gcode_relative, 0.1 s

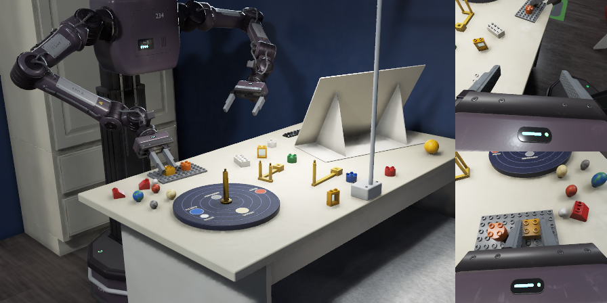R 513 -244 28, 82 -8 -56, -10 -100 -1, 30. L 406 167 112, 21 -79 -57, -97 -26 0, 110. Base. Camera 1842 -1195 604, -71 64 -31, 68 74 -3

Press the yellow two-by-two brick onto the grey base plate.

T1 G91 G1 X-1.1 Y0.2 Z-2.6 A0.0 B0.0 C0.0 S0.0
